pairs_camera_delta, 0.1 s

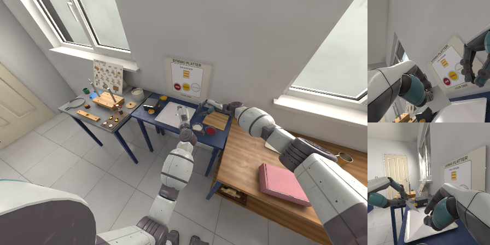R 120 -77 918, -74 49 46, -47 -87 17, 5, tips 21 45 153, 30 70 155, 6 71 155. L -15 -68 872, -19 -17 97, 16 97 20, 0, tips 22 -49 153, 30 -65 154, 6 -65 154. Base. Head 11 48. Camera 802, 0 -66 -75

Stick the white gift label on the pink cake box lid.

R: position x=+0 y=+0 z=+0 rotation rx=+0.0 ry=+0.1 rz=+0.0 grip=+1 thumb thumb_x=+0 thumb_y=+0 thumb_z=+0 index index_x=+0 index_y=+0 index_z=+0 middle middle_x=+0 middle_y=+0 middle_z=+0 | L: position x=+48 y=+19 z=-19 rotation rx=+3.0 ry=-3.7 rz=-2.7 thumb thumb_x=+1 thumb_y=-7 thumb_z=-2 index index_x=+0 index_y=+5 index_z=-2 middle middle_x=+0 middle_y=+3 middle_z=-2 | base forward=+0 left=+0 turn_left=+0.0
